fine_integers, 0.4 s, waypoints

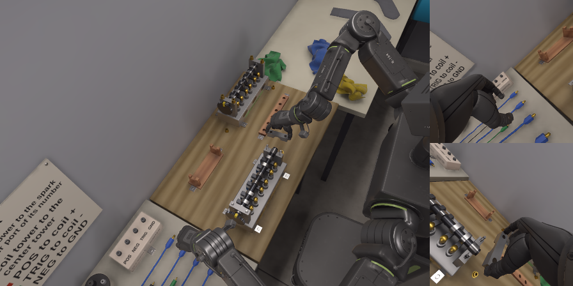R 444 -55 198, 0 0 -100, 100 5 0, 45, tips 13 1 105, 13 80 106, 6 38 53, -8 36 47, -18 35 43. L 524 400 210, 1 0 -100, -100 10 -1, 20, tips 13 -17 104, 13 -62 105, 6 -36 62, -9 -34 56, -18 -33 50. Base. Camera 275 560 1108, 33 -45 -83, -88 -46 -10
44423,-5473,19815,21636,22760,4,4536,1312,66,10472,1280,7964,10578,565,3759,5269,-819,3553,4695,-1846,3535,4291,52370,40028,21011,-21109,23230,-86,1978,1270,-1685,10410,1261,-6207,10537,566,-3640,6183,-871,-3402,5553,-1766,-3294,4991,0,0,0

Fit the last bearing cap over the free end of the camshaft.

44513,-2370,17856,22867,21512,-25,2985,1402,2299,10428,1382,5800,10623,566,3761,5261,-828,3520,4716,-1821,3542,4301,52351,40025,21006,-21104,23234,-91,2010,1285,-1622,10413,1260,-6218,10535,564,-3711,6139,-875,-3403,5542,-1753,-3250,5011,3,2,0
